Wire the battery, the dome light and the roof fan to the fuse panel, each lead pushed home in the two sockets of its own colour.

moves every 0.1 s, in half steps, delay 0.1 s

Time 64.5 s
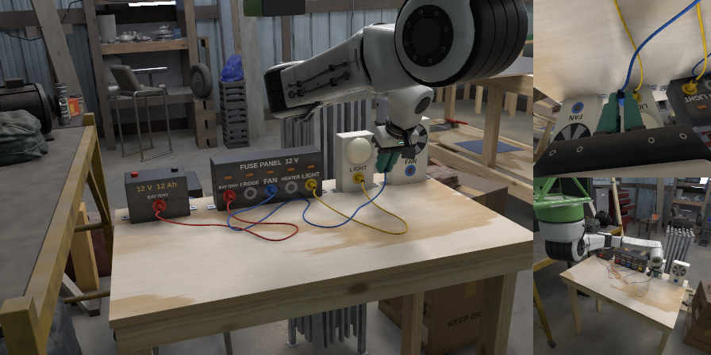C519 R570604551487587547403499474012e511537476

R557518556e578506529
R538514541
R520506523501500498500
hold
hold
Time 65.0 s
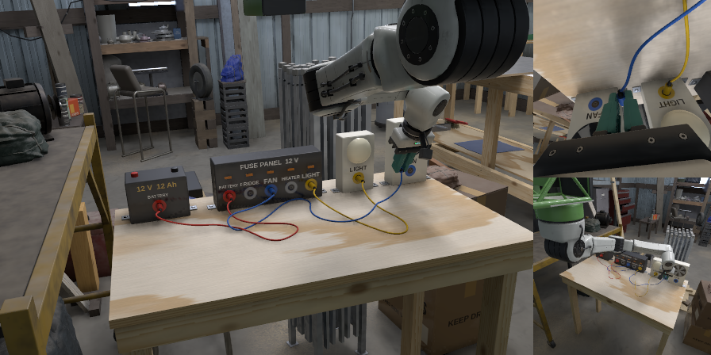C519 R580607561487587548403500474012e525538481

hold
R520506507
R542514516
R554518521
R552520522502502501500
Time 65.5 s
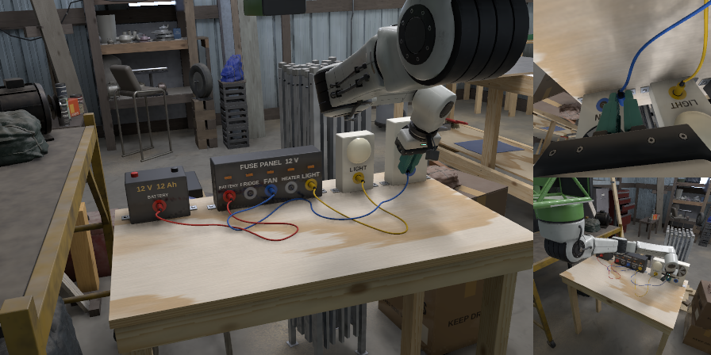C519 R587610564487587548403500474012e533539483

R548524527
R539526529503502500500
R520516528
R502504525
R494498522
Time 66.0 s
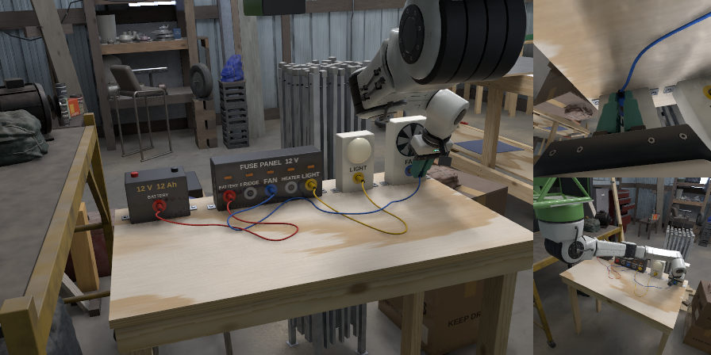C519 R594614571488586549403500475012e548541484

R494498519
R495496517503500500500
R495496517504500501500
R494494522
R493494526507500501500
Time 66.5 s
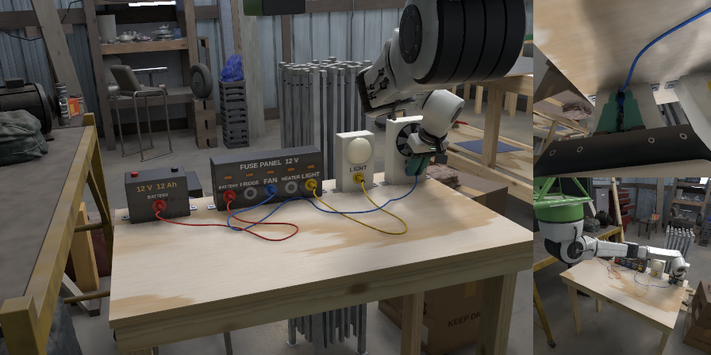C519 R593614574487586549403499475012e551540484

R494494522
hold
hold
R498494511506502500500
R498496506503502500500
R499496502
